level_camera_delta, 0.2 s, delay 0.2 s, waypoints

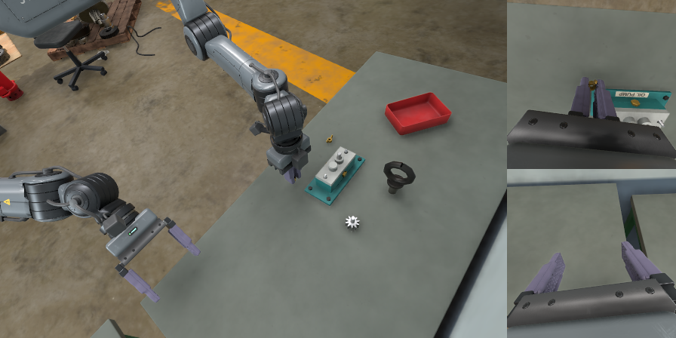R -254 502 157, 59 62 -52, -58 -12 -80, 94. L -16 593 411, 1 100 0, 76 -1 65, 12. Base. Camera 1456, -16 79 59, 98 20 0

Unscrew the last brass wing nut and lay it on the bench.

R500500500501500500500 L489531503500540501496 B500501500
